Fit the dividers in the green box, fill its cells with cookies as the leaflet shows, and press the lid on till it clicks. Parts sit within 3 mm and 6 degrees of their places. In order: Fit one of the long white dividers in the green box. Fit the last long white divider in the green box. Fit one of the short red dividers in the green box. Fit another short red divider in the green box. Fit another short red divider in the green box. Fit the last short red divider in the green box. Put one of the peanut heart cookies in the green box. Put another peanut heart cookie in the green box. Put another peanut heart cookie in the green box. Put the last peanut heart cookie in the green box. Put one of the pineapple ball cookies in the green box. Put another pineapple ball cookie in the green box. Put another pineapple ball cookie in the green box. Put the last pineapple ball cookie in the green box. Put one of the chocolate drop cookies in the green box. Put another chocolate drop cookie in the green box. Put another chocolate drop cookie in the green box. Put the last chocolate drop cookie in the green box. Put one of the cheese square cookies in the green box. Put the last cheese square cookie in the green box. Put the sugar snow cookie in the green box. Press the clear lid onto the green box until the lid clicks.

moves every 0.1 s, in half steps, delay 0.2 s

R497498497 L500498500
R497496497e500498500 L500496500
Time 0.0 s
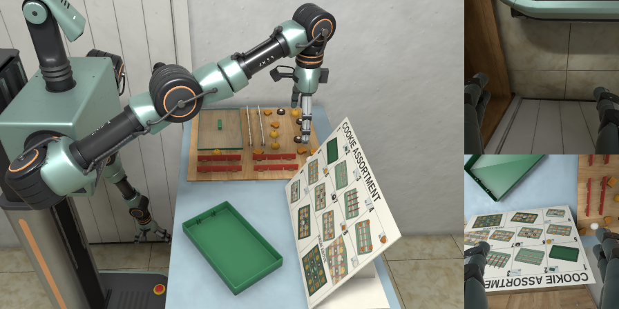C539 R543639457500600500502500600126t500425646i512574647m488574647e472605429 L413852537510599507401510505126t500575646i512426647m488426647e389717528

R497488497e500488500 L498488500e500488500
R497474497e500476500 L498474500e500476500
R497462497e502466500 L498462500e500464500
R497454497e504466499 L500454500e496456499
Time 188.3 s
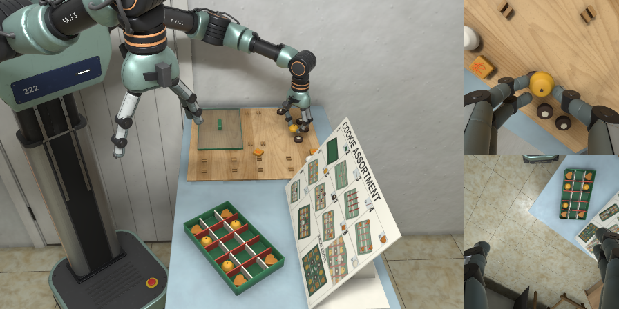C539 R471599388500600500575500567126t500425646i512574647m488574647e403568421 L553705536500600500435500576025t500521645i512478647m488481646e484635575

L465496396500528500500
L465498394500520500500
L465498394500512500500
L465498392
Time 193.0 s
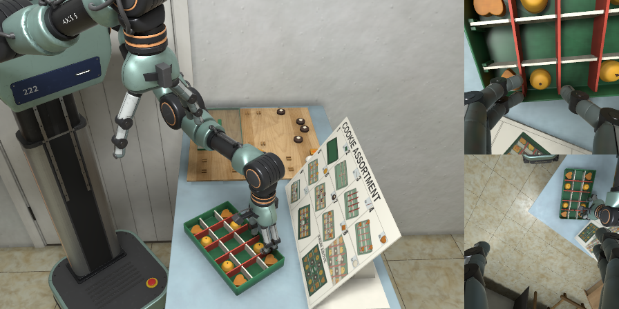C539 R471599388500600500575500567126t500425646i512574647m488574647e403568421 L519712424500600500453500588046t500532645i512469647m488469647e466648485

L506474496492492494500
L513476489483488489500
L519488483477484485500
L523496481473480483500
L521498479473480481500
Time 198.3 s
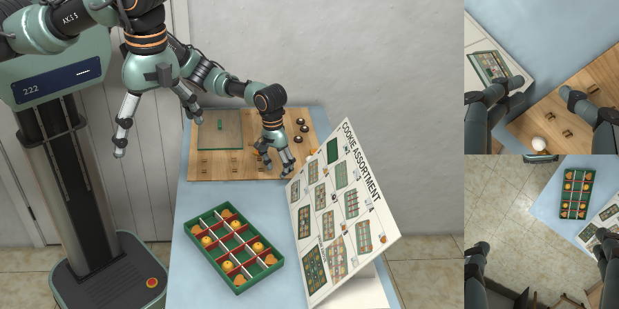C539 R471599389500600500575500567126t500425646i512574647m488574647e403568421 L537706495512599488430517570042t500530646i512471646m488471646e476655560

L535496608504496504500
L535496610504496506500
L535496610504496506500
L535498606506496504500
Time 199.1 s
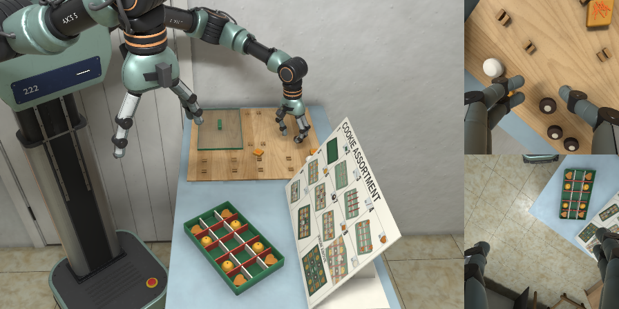C539 R471599388500600500575500567126t500425646i512574647m488574647e403568421 L553706537506600495426508567042t500530646i512471646m488471646e483626581

L535498610506496506500
L535502608506496504500
L531510601506496504500
L520518573
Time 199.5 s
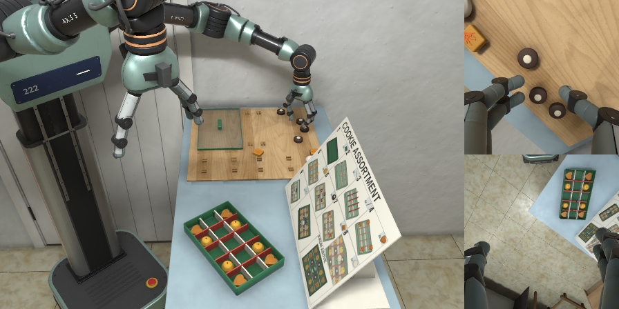C539 R471599389500600500575500567126t500425646i512574647m488574647e403568421 L562706563502600498424503565042t500530646i512471646m488471646e485627578

L510524544
L503516520502500500500
hold
L496498500502500500500
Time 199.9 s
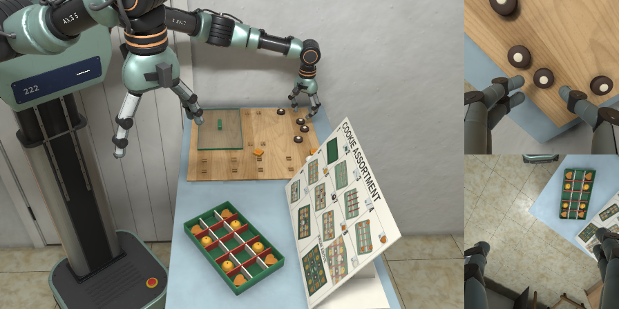C539 R471599388500600500575500567126t500425646i512574647m488574647e403568421 L566710574500600499423501564042t500530646i512471646m488471646e488631570

hold
L494496500
hold
hold
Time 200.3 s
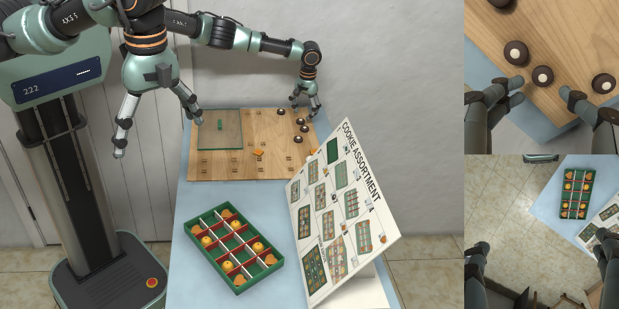C539 R471599388500600500575500567126t500425646i512574647m488574647e403568421 L566710574500600500423500564042t500530646i512471646m488471646e489632569

hold
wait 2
L492494498
hold
hold
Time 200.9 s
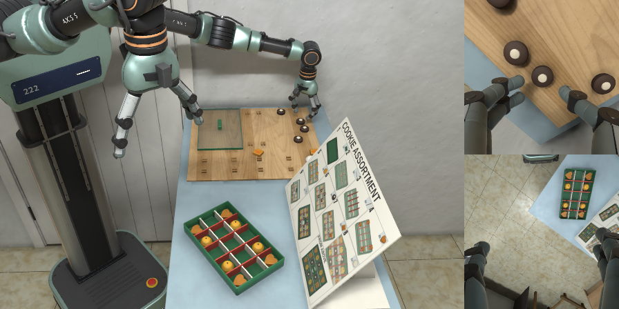C539 R471599388500600500575500567126t500425646i512574647m488574647e403568421 L566710574500600500423500564042t500530646i512471646m488471646e488632570

hold
L496506500
L496516500
L496524500
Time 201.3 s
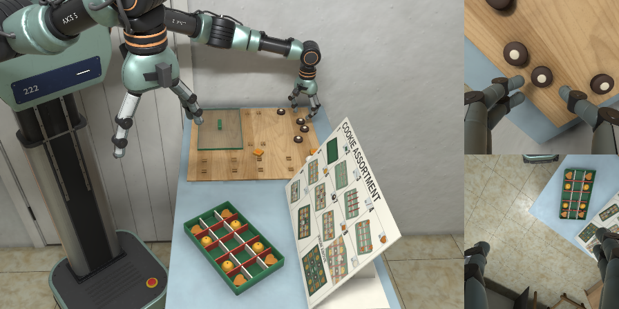C539 R471599389500600500575500567126t500425646i512574647m488574647e403568421 L566711574500600500423500564042t500530646i512471646m488471646e488632570

L496524500
L494520498
L494512498
L494504500
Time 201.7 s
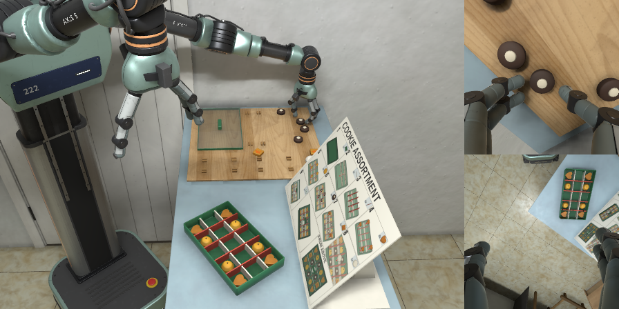C539 R471599388500600500575500567126t500425646i512574647m488574647e403568421 L566716574500600500423500564042t500530646i512471646m488471646e490634565

L496498500
hold
Lt500495500i500504500m500503500
Lm500504500
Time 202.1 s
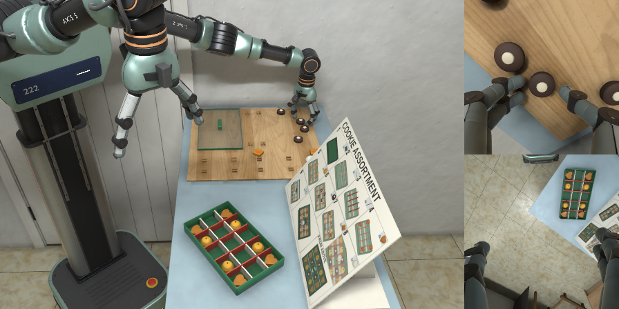C539 R471599388500600500575500567126t500425646i512574647m488574647e403568421 L566717574500600500423500564042t500530646i512471646m488471646e490634564

Lt500495500i500505500m500504500
L494496500t500496500i500504500m500504500
Lt500497500i500504500m500504500
Lt500496499i500502500m500502500
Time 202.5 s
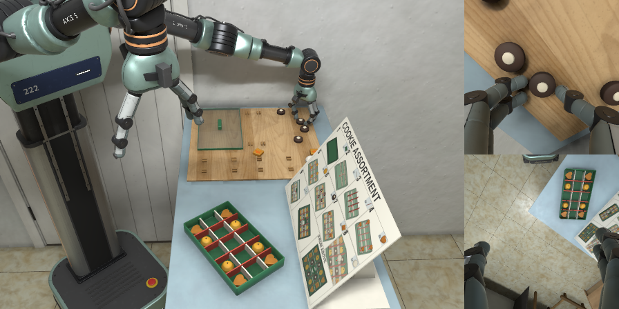C539 R471599388500600500575500567126t500425646i512574647m488574647e403568421 L566717574500600500423500564032t500524646i512476646m488476646e490634564

Lt500495499i500503500m500503500
Li500503499
Lt500496499i500504499
Li500505499m500502500
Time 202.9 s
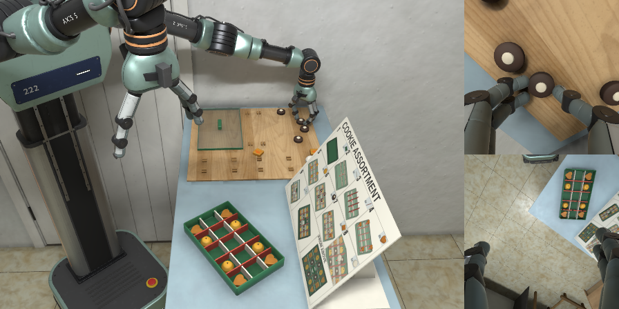C539 R471599388500600500575500567126t500425646i512574647m488574647e403568421 L566717574500600500423500564026t500521645i512477647m488479646e490634564

hold
Li500504499
Lt500498500i500503499m500499500
L496492500t500499500
L496474500i500502499m500498500
L494456496i500502500
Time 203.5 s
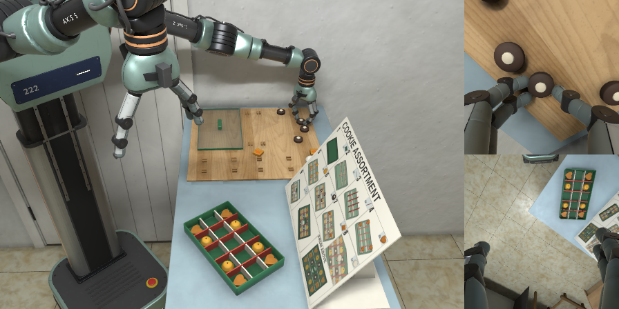C539 R471599388500600500575500567126t500425646i512574647m488574647e403568421 L566717574500600500423500564026t500522646i512477647m488480646e490634564

L487446481t500499500
L478450457500504500500i500503499
L466462428500506500500
L457476408500508500500i500503499
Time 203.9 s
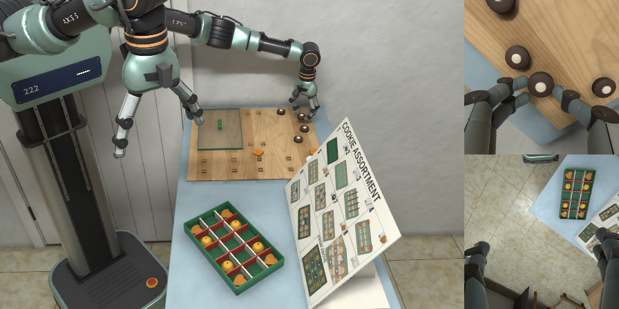C539 R471599389500600500575500567126t500425646i512574647m488574647e403568421 L564708570500600500424500565027t500522646i512477647m488479646e486630574

L455488394498508500500i500502500
L455494392498508500500
L455496394498508500500
L457496396498508500500
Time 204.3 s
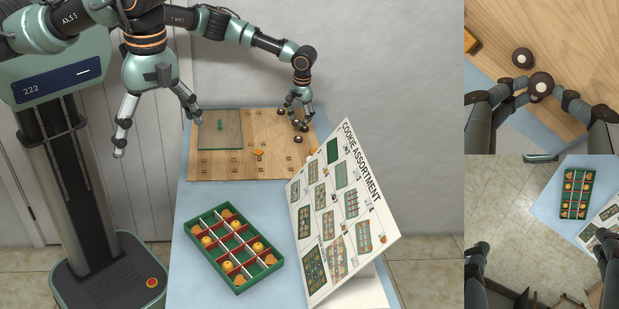C539 R471599388500600500575500567126t500425646i512574647m488574647e403568421 L556706549500600501428500569027t500522646i512477647m488479646e484628579

L457496394498508500500
L457496392500508500500
L455496392500508500500
L457498396500508500500
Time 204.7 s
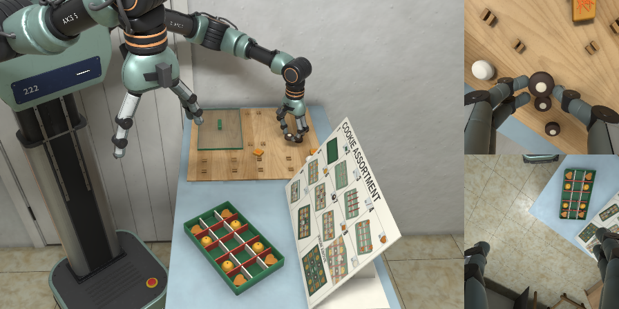C539 R471599389500600500575500567126t500425646i512574647m488574647e403568421 L547705528500600500432500573027t500522646i512477647m488479646e482638573

L457498396498508500500
L457498396498508500500m500499500
L457496394500508500500
L457496396500508500500
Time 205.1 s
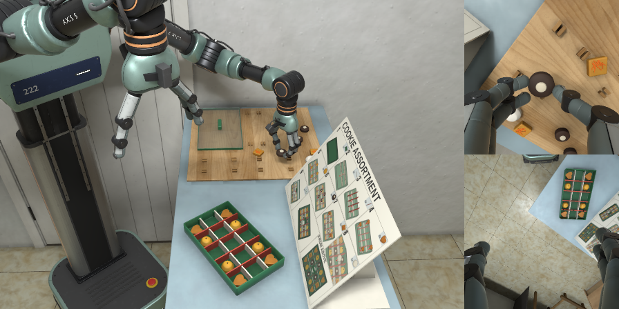C539 R471599388500600500575500567126t500425646i512574647m488574647e403568421 L539706506500600500436500577027t500522646i512477647m488479646e479652560

L457498394500508500500
L457498394500508500500
L457498394500508500500
L457498396500508500500
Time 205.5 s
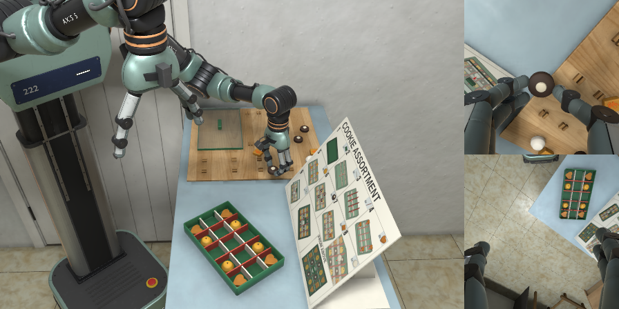C539 R471599388500600500575500567126t500425646i512574647m488574647e403568421 L530705481500600500441500581028t500522646i512477647m488478646e474662539

L457498396500508500500
L457496396500508500500
L457496394500508500500
L457498394500510498500
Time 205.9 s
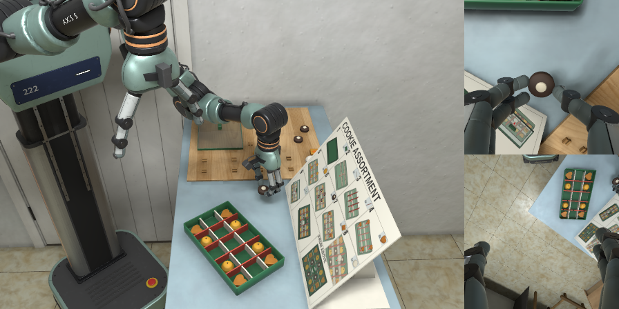C539 R471599388500600500575500567126t500425646i512574647m488574647e403568421 L521705460499600500446500584028t500522646i512477647m488478646e467666518

L457500398500508498500
L459504402500508498500
L468508423500506500500
L478512449500504500500
